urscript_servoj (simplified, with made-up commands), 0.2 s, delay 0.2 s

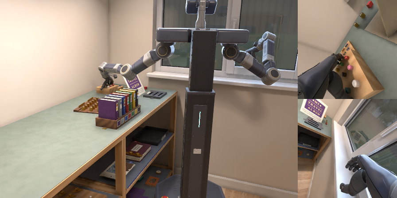R joints 99 63 -43 107 99 -104 -37, 323 -415 290, 14 0 -99, 78 62 11, 50, tips 15 14 124, 21 79 125, 4 79 125, -13 80 122, -27 82 109. L joints 71 59 -46 35 74 -57 -86, 499 669 35, 17 30 -94, -93 36 -5, 96, tips 12 35 108, 21 -126 111, 4 -126 111, -13 -121 113, -28 -116 93. Torso joints 631. Base. Camera -1736 271 590, 96 2 -28, 3 -100 2
right: servoj([1.7278, 1.1006, -0.7438, 1.8591, 1.7311, -1.8191, -0.6441])
right: rq_move(123)
right: set_thumb([0.015, 0.014, 0.124])
right: set_index([0.021, 0.079, 0.125])
right: set_middle([0.004, 0.079, 0.125])
right: set_ring([-0.013, 0.080, 0.122])
right: set_little([-0.027, 0.082, 0.109])
left: servoj([1.2367, 1.0360, -0.7977, 0.6050, 1.2920, -0.9933, -1.5014])
left: rq_move(0)
left: set_thumb([0.012, 0.035, 0.108])
left: set_index([0.021, -0.126, 0.111])
left: set_middle([0.004, -0.126, 0.111])
left: set_ring([-0.013, -0.121, 0.113])
left: set_little([-0.028, -0.116, 0.093])
set_torso([0.631])
set_base([0.000, 0.000, 0.0000])

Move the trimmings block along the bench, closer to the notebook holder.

right: servoj([1.7290, 1.1009, -0.7425, 1.8602, 1.7329, -1.8201, -0.6435])
right: rq_move(122)
right: set_index([0.021, 0.080, 0.125])
left: servoj([1.1884, 1.1014, -0.8301, 0.5379, 1.2522, -1.0793, -1.4086])
left: set_thumb([0.012, 0.038, 0.105])
left: set_index([0.021, -0.129, 0.108])
left: set_middle([0.004, -0.130, 0.108])
left: set_ring([-0.013, -0.124, 0.110])
left: set_little([-0.028, -0.119, 0.091])
set_base([0.000, 0.000, -0.0004])
